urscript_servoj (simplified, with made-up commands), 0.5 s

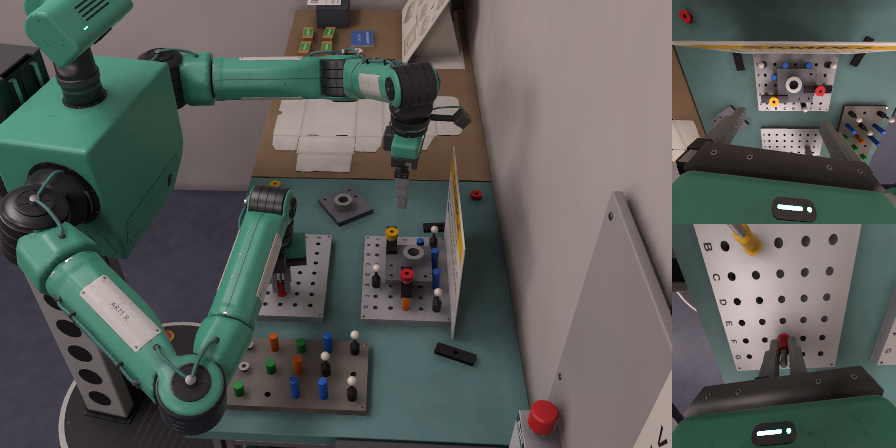R joints 71 29 -77 124 -102 102 164, 427 -66 903, 0 0 -100, 95 30 0, 13. L joints 88 16 -63 78 82 -116 59, 651 69 1098, 0 0 -100, 0 -100 0, 110. Torso joints 594. Camera 790 -939 1886, -20 72 -66, 97 24 -3
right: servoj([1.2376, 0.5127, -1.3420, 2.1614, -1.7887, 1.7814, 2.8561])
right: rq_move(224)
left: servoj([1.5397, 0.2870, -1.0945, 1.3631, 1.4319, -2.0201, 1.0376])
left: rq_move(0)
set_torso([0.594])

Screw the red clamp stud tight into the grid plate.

right: servoj([1.2721, 0.5180, -1.3766, 2.1574, -1.7629, 1.7511, 2.3296])
right: rq_move(189)
left: servoj([1.5399, 0.2868, -1.0946, 1.3620, 1.4317, -2.0200, 1.0366])
